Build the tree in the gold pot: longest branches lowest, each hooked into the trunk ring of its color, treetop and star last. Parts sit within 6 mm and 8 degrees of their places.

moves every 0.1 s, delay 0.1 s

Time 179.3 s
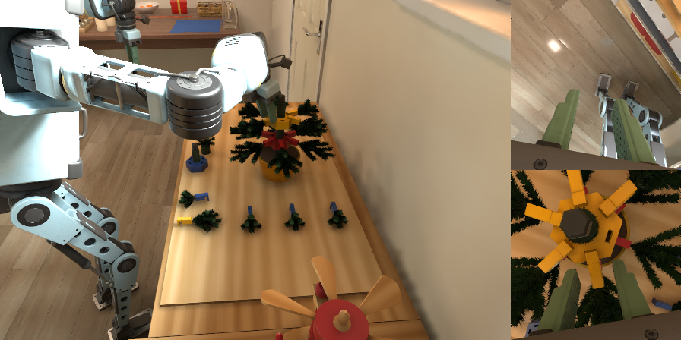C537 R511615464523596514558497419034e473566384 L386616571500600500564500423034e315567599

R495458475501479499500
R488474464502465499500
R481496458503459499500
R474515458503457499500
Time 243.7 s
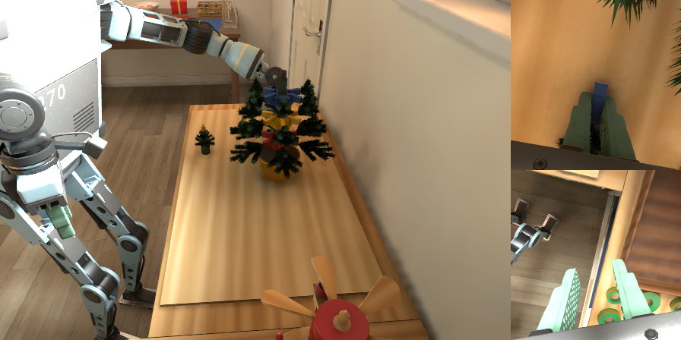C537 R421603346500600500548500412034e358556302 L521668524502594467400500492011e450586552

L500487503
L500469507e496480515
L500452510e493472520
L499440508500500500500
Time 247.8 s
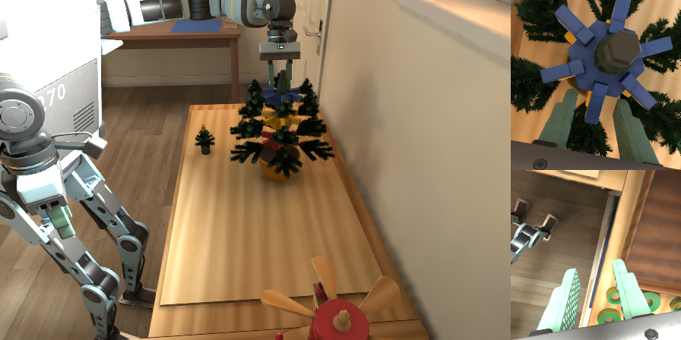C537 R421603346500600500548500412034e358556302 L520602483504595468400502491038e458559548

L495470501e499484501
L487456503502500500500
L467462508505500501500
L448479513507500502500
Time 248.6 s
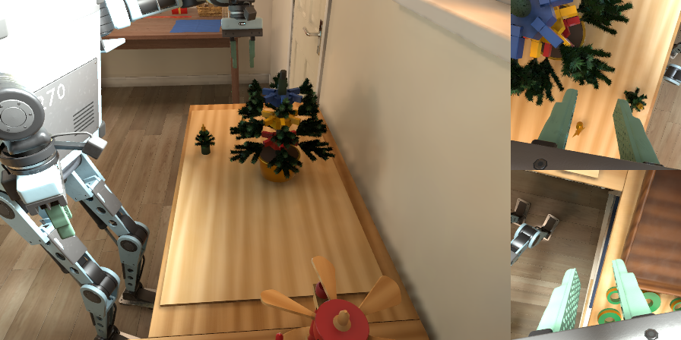C537 R421603346500600500548500412034e358556302 L486592493503598483400501492038e445553565

L444543513508500502500e477509522
L449547512507501502500
L456552511507501502500
L464557509507500502500
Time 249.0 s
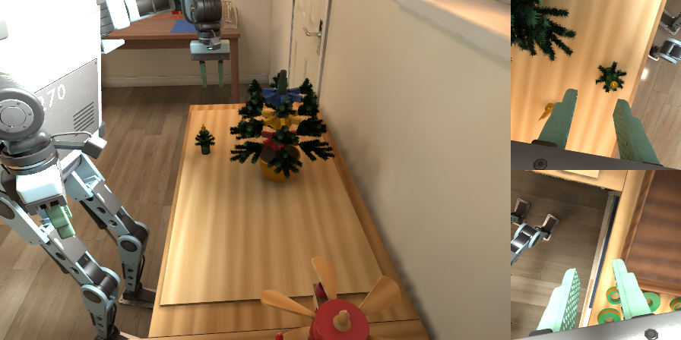C537 R421603346500600500548500412034e358556302 L465613498501600494400500493038e437559573

L477557506505500501500
L487553503503500501500
L494537501e503509498
L498520500
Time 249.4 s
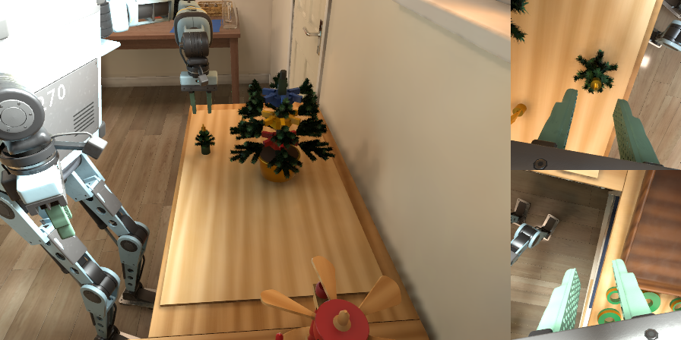C537 R421603346500600500548500412034e358556302 L458635500500600500400500492038e437565573

L500507500
hold
hold
hold
L500508501
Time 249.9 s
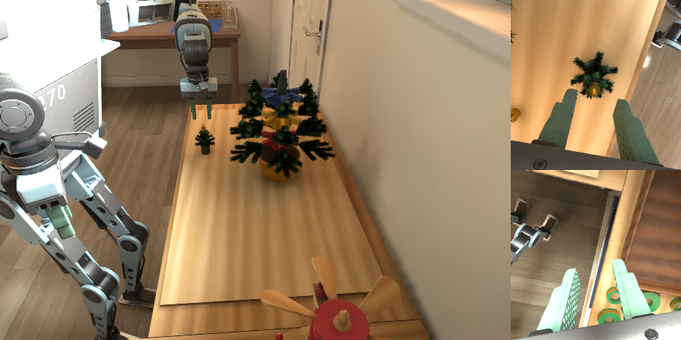C537 R421603346500600500548500412034e358556302 L458637500500600500400500493038e437566572

L500517503
L500523503
L500525502
L500519501
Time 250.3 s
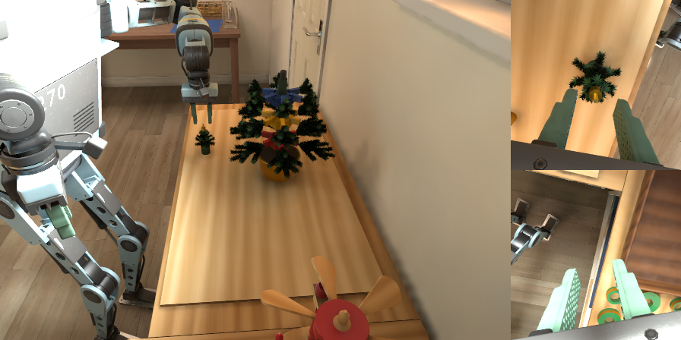C537 R421603346500600500548500412034e358556302 L458644501500600500400500493038e437569572

L500510500500501500462
L500504500
hold
hold
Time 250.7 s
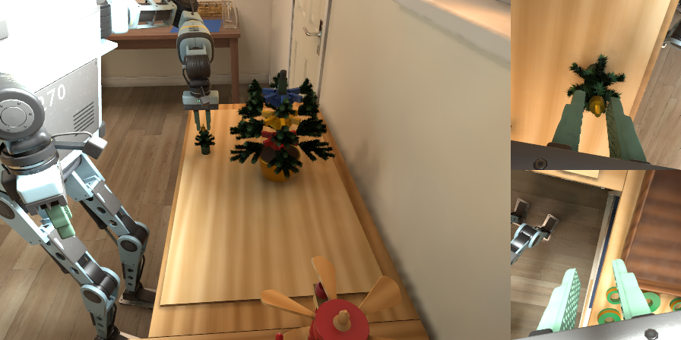C537 R421603346500600500548500412034e358556302 L458648501500600500400500494015e437570571

L501501501
L501496501
L500486501
L501465499
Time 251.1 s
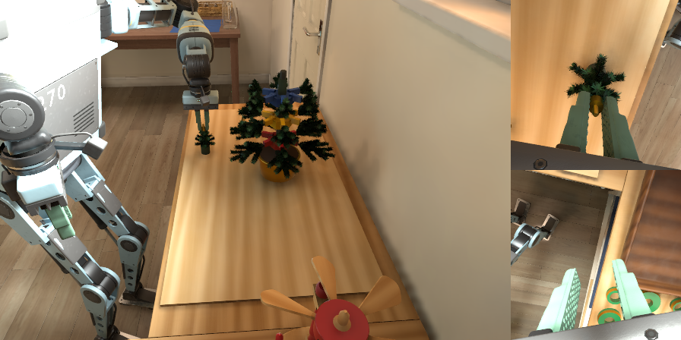C537 R421603346500600500548500412034e358556302 L458647502500600500400500494014e437569572

L503446498
L506434496e500475502
L510427494501499500500
L516427489
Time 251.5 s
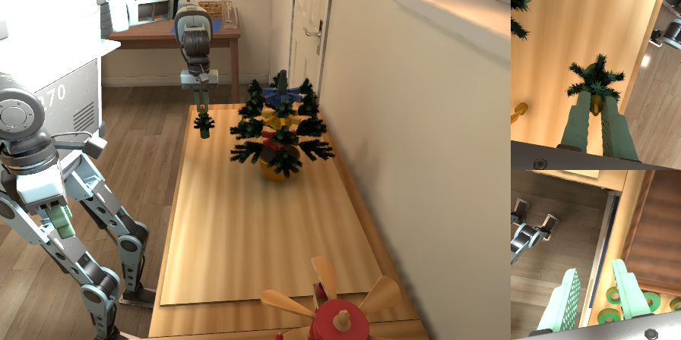C537 R421603346500600500548500412034e358556302 L460622500500600499400500493014e437560573

L522429484501500500500
L529433479
L535435475e529471468
L540442471e529470462
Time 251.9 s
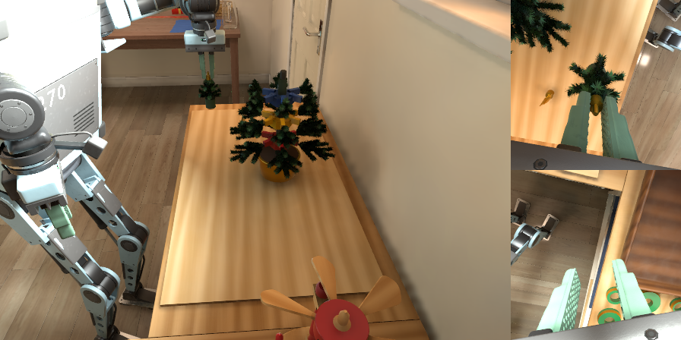C537 R421603346500600500548500412034e358556302 L470592493500600500400500493014e447549562

L544446467e529471455
L547452464e525465449
L549457462e519461446
L549462464e514465445
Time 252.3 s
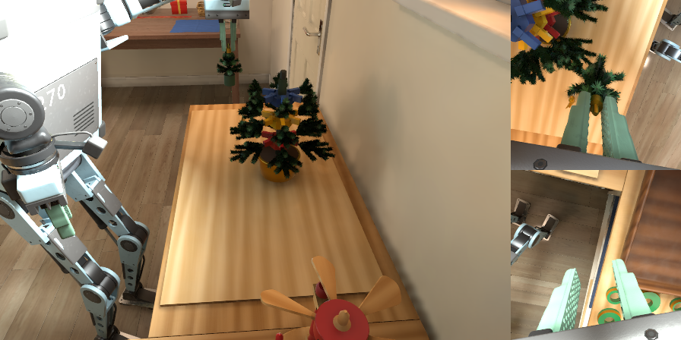C537 R421603346500600500548500412034e358556302 L488569478499600500400499493014e457534540

L545470468e511474446
L532482478e505480460
L518492488e501489478
L508497496e501497491
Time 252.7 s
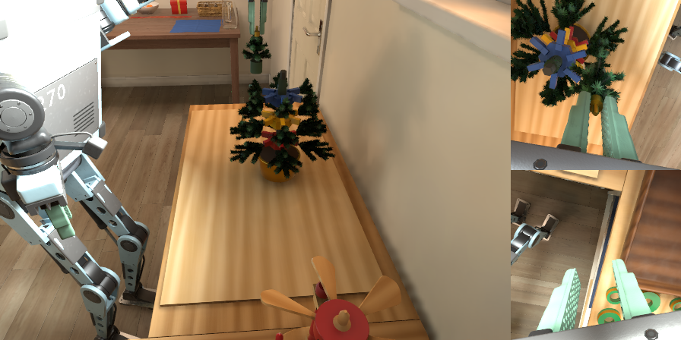C537 R421603345500600500548500412034e358556302 L503558466499600500400499493014e459526525

Le500499498
hold
hold
L503501502
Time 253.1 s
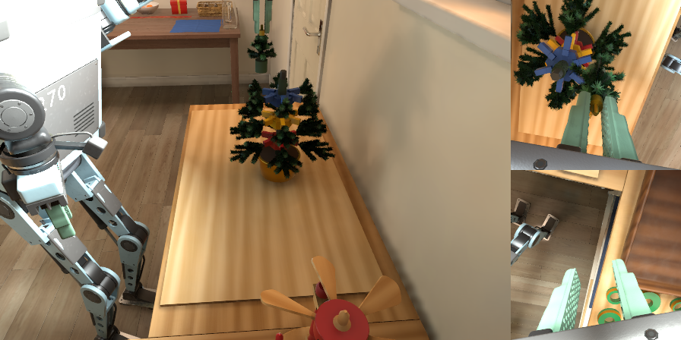C537 R421603346500600500548500412034e358556302 L505557465500600500400500493014e459525522

L507501504
L516502508
L524502512
L528503514500501500500
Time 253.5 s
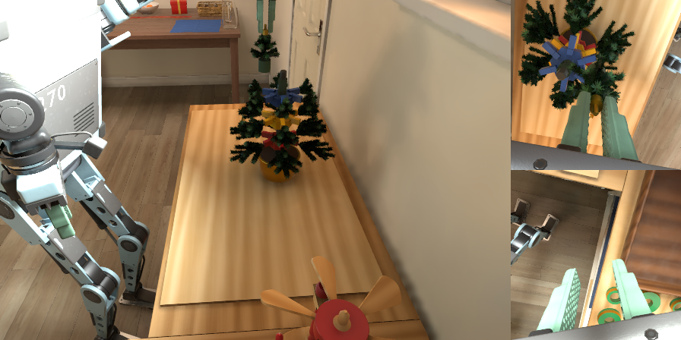C537 R421603346500600500548500412034e358556302 L510558468500600500400500493014e460526520

L527503514
L520502510
L510501505
L504501502
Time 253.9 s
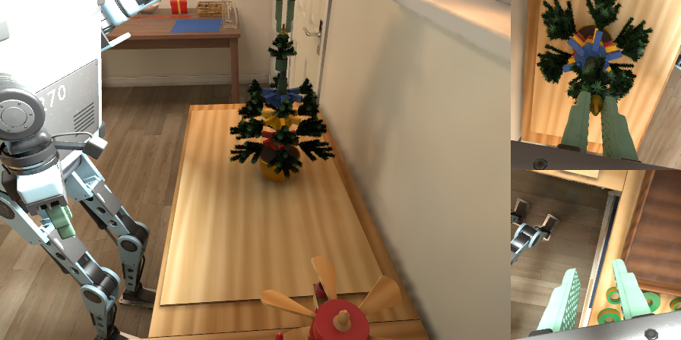C537 R421603346500600500548500412034e358556302 L520559472500600499400500494014e462528516

L501503501
L500506500
L500508500
L500505500
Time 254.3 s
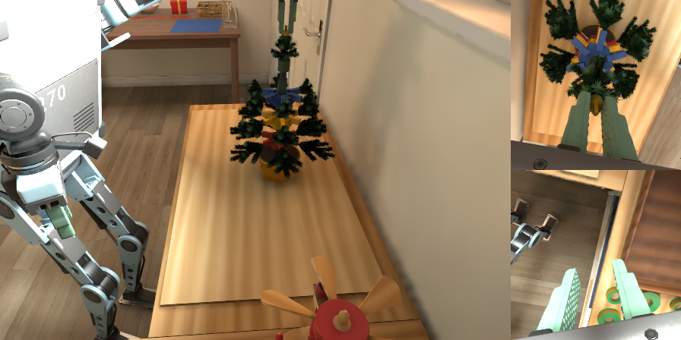C537 R421603346500600500548500412034e358556302 L520560473500600500400500494014e462529517

hold
hold
L500507500
L500514500
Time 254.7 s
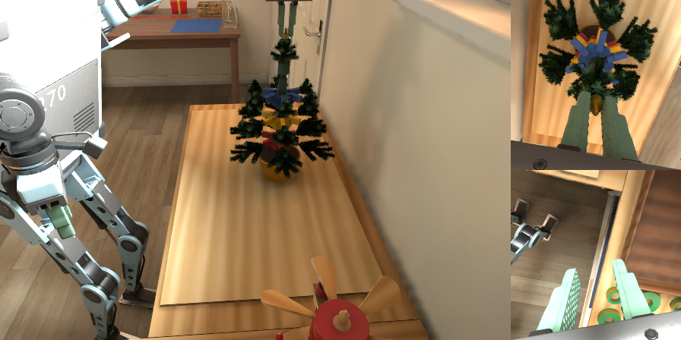C537 R421603346500600500548500412034e358556302 L520561473500600500400500494014e462529518

L500512500
L500505500500500500514
hold
hold
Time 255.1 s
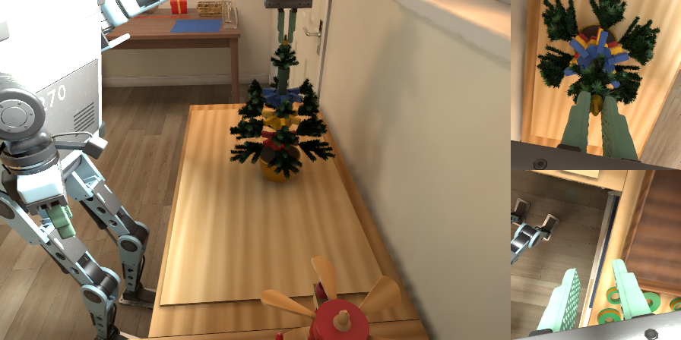C537 R421603346500600500548500412034e358556302 L520565473500600500400500494023e462531519

hold
L500499501500500500519
L502497503500502500500
L504496509500504500500
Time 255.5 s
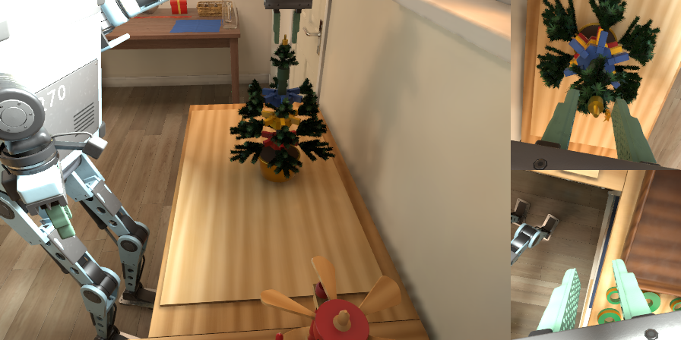C537 R421603346500600500548500412034e358556302 L520565473500600500400500494046e462531519

L504503527500508500500
L502514545500512500500
L495526556500514500500
L487534558500514500500
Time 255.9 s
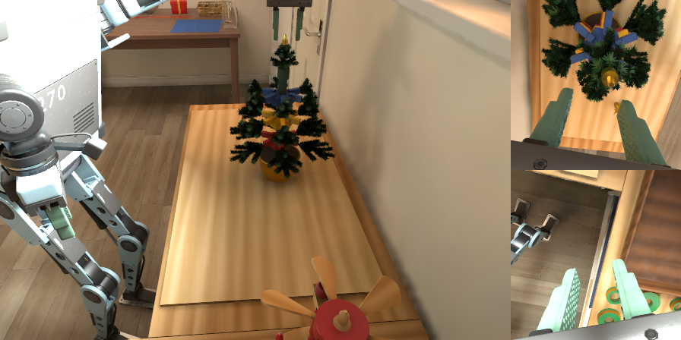C537 R421603346500600500548500412034e358556302 L522569486500600500400500508047e460534533

L481539557500514501500e477519558
L478542552500513501500
L475545548500512500500
L473549545500511500500
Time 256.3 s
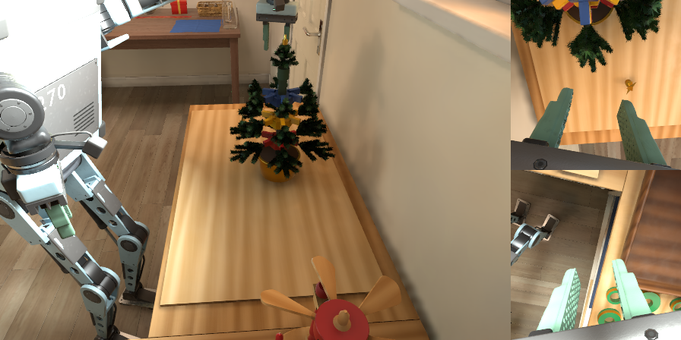C537 R421603346500600500548500412034e358556302 L514586510500600500404500528047e451544556

L472551542500511500500
L472552537500511501500
L471556532500510501500
L471559527500509500500
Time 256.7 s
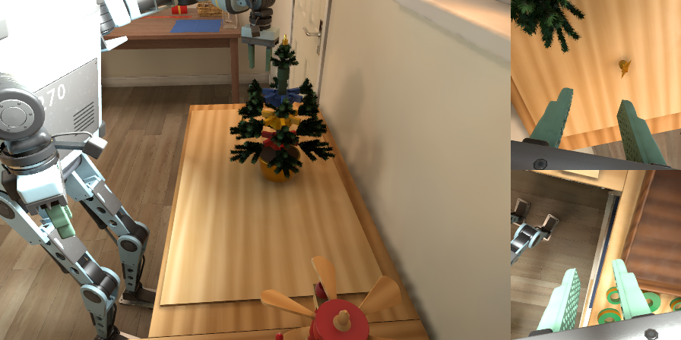C537 R421603346500600500548500412034e358556302 L502609528500600500410500544047e437555572

L473562519500509500500e477515517
L476564513499508500500e485513510
L482562506499506500500
L489555502500504500500
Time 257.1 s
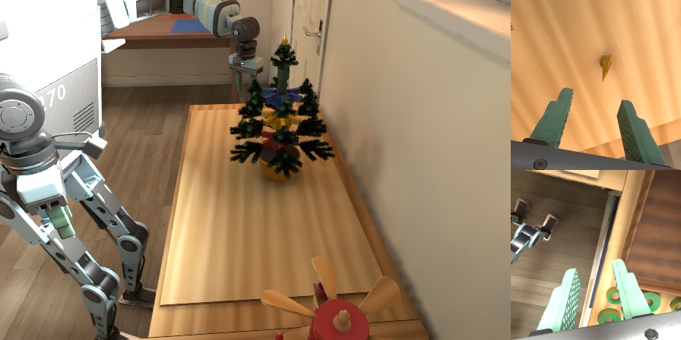C537 R421603346500600500548500412034e358556302 L492636536500600500416500554047e431561577

L494540500
L498521500
L499508500
hold
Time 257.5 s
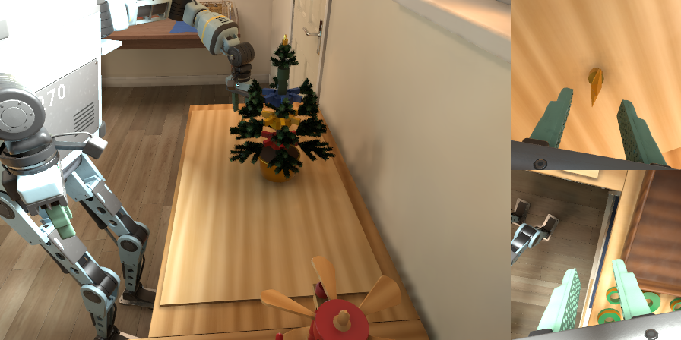C537 R421603346500600500548500412034e358556302 L489651536500600500418500557047e432564576

hold
hold
hold
L501507500
L501516500
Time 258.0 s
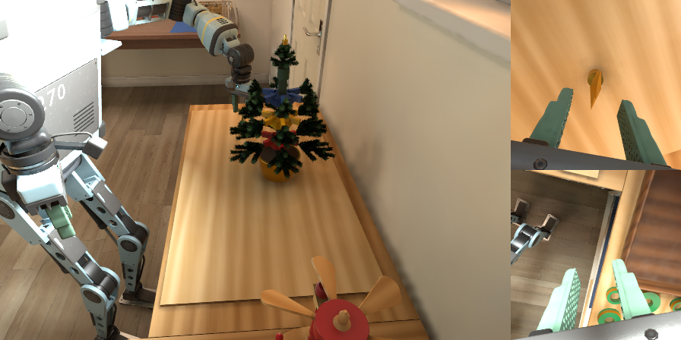C537 R421603346500600500548500412034e358556302 L490652536500600500417500556047e433564576

L500527500500499500500
L500533500
L500534501e512509491
L500530500e511508491
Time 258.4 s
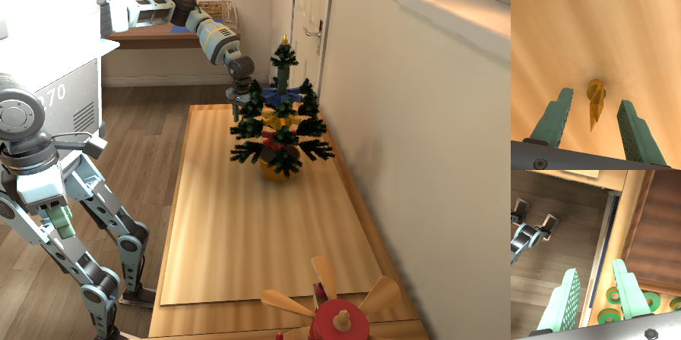C537 R421603346500600500548500412034e358556302 L490665537500600501417500556047e437568572

L500520500
L499510500499499500460
L499504500499499500460
L500501500500500500460
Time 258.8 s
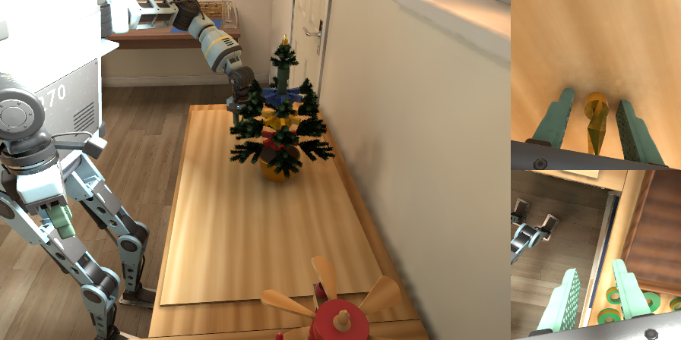C537 R421603346500600500548500412034e358556302 L490671537500600500416500555029e438570571

L500500500500500500471
hold
hold
L500499500
L500494500
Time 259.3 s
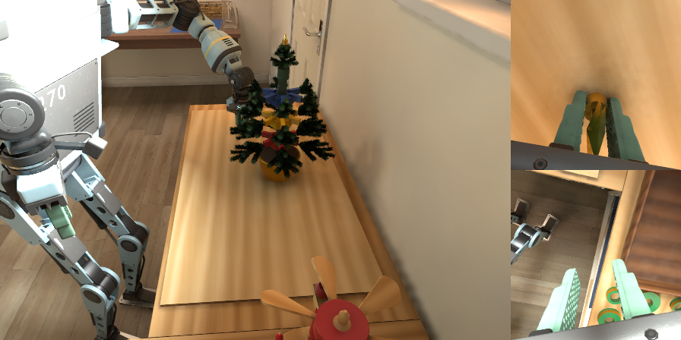C537 R421603346500600500548500412034e358556302 L490671537500600500416500555021e438570571

L501486500
L501468499
L503450496
L505437491501500500500
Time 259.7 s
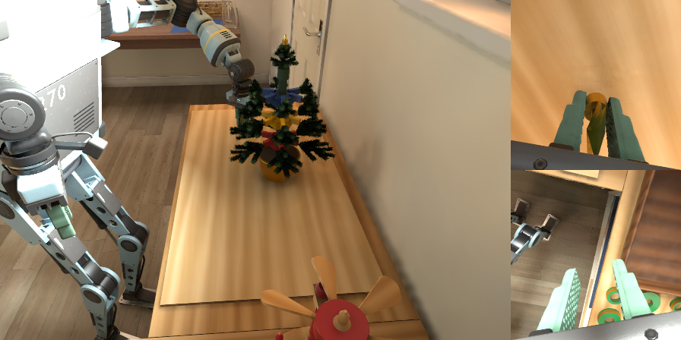C537 R421603346500600500548500412034e358556302 L490661536501600500416501555021e436568573

L507433486501498501500
L510432480501495501500e504481498
L512434475500493501500e510480493
L513436471500491500500e516481488
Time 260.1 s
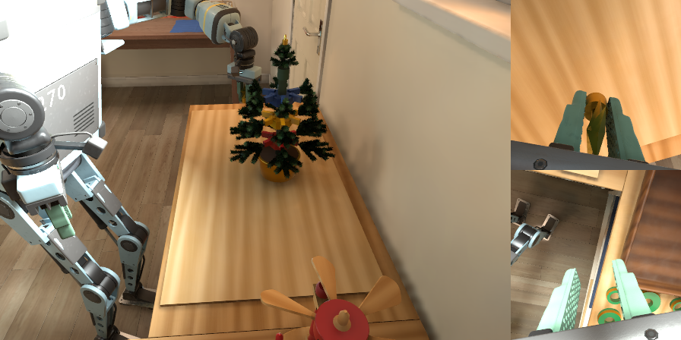C537 R421603346500600500548500412034e358556302 L494629528500600500413500550021e435558574

L515438469500490500500e519480484
L516441467500489500500e523478479
L517440464500488500500
L517443462501487501500
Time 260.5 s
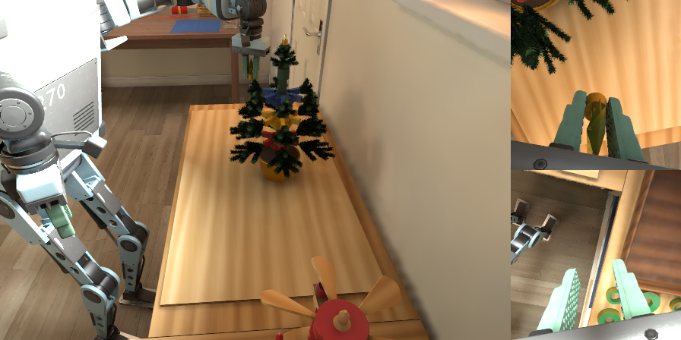C537 R421603346500600500548500412034e358556302 L500602513500600500406500535021e444549565

L519443460500486500500
L519444459500486499500
L519446459500486500500
L520447457500485500500e520469451
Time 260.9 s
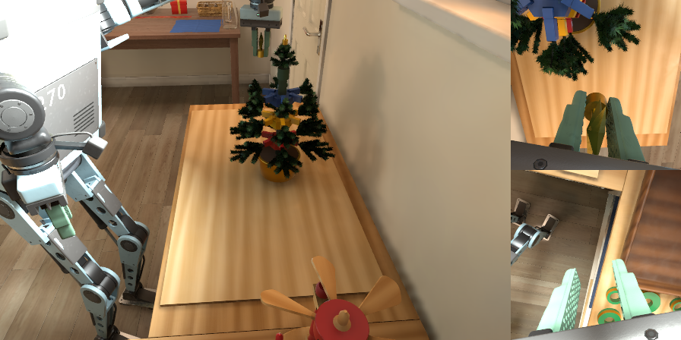C537 R421603346500600500548500412034e358556302 L507577496500600500401500514021e454538548

L521450456501485499500
L520455457501487499500
L517463461500490500500
L512480474500494499500
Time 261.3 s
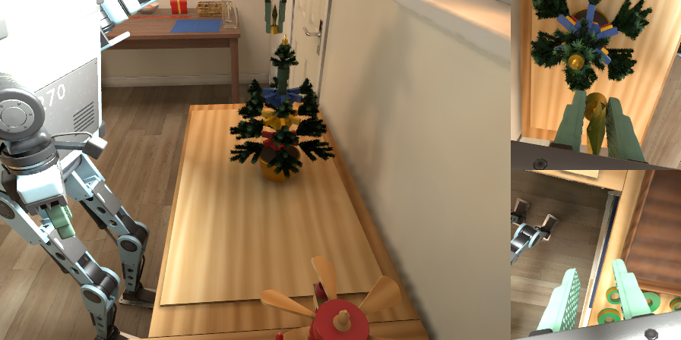C537 R421603346500600500548500412034e358556302 L515558477499600500400499495021e460527524

L507496488500498499500
L503502497
hold
L500500500
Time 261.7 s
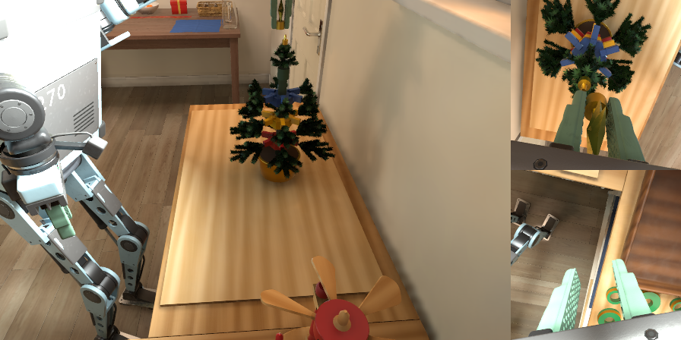C537 R421603346500600500548500412034e358556302 L516557474500600500400500493021e460526520

hold
L501501500
L504502500
L507504499499499500500
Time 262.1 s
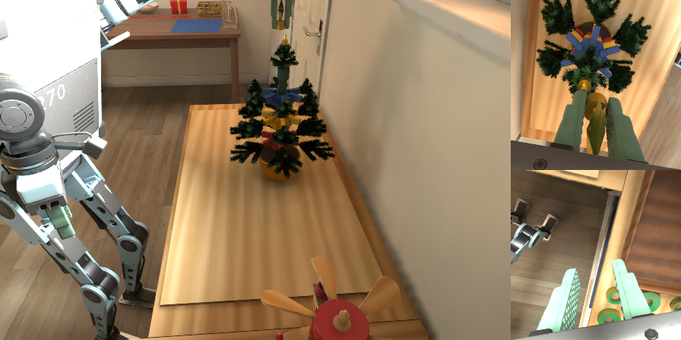C537 R421603346500600500548500412034e358556302 L517557473500600500400500493021e461527519

L508506499
L508506499
L505505499
L502504499
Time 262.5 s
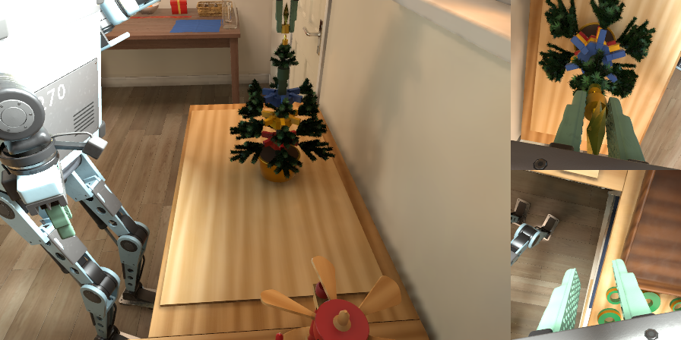C537 R421603346500600500548500412034e358556302 L520559473500600499400500492021e462528517

L500506500
L500507500
L500505500
hold
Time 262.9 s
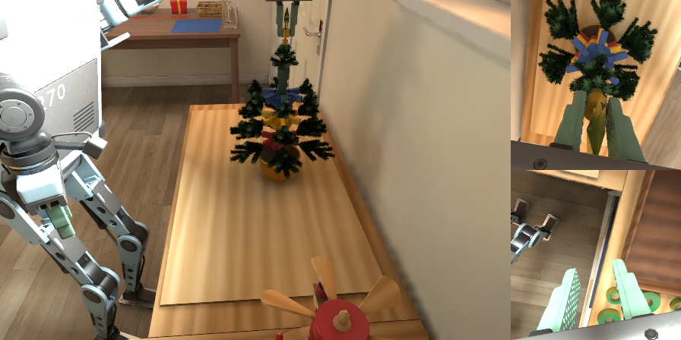C537 R421603346500600500548500412034e358556302 L520562473500600499400500492021e462529518

hold
hold
L499503500
L500506500
L500505501
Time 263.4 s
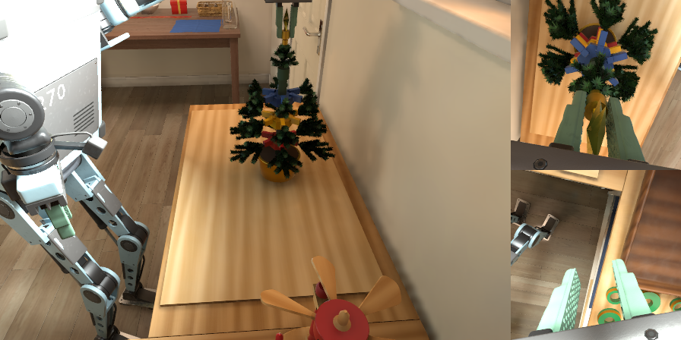C537 R421603346500600500548500412034e358556302 L520563473500600499400500492021e462530518

L500503500500500500523
hold
hold
hold
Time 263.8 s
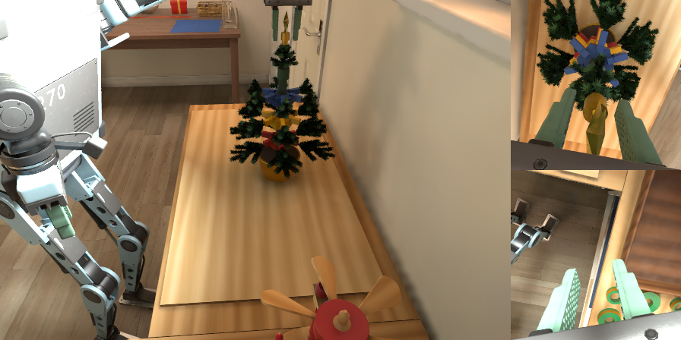C537 R421603346500600500548500412034e358556302 L520564473500600499400500492044e462530519

L500499500500500500526
L501499495
L501498487
L500497469
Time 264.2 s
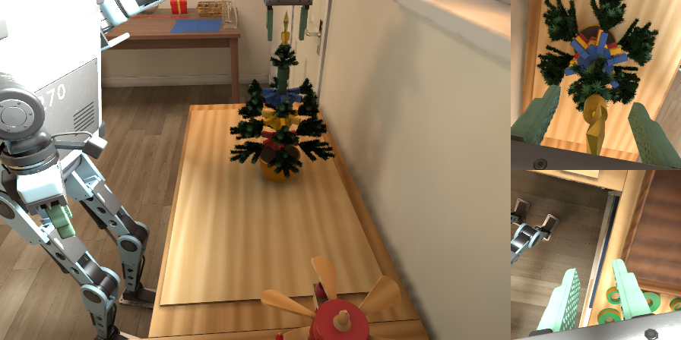C537 R421603346500600500548500412034e358556302 L520563470500600499400500492070e462530516

L497495453503503500500
L486494447510511500500
L475492449518519500500
L467491460523525497500e485480454
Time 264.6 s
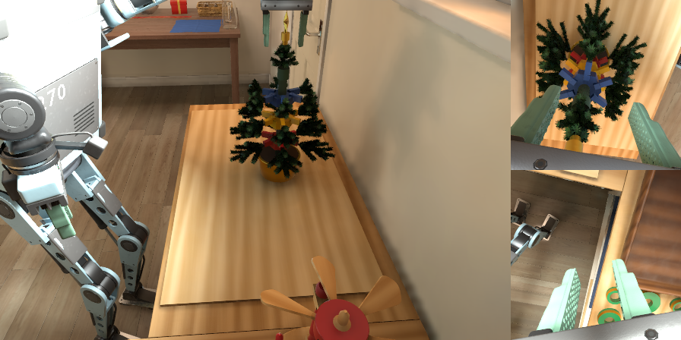C537 R422603346500600500548500412034e358556302 L514561450501599513400500507070e461527494

L464492472526528495500e479470468
Re500499500 L469494485526528493500e476466479
L476496492523525492500e479472487
L486496497515517494500
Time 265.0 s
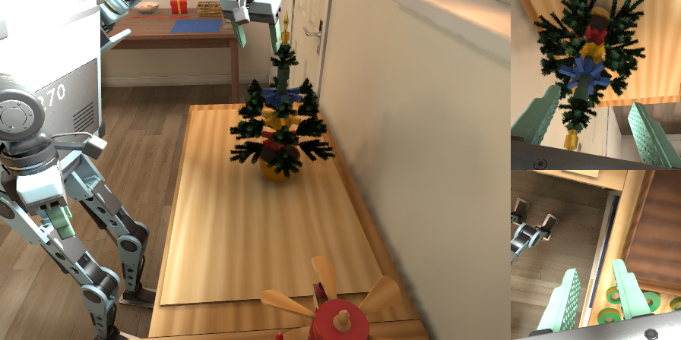C537 R421603346500600500548500412034e358556302 L501558441524587544411501546070e451515484

L495499499508510497500
hold
hold
L500500500500500500500
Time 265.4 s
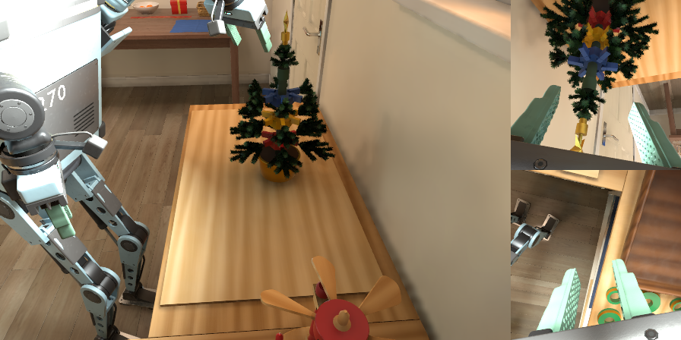C537 R421603346500600500548500412034e358556302 L499558441530582548416500554070e450513483

hold
hold
hold
hold
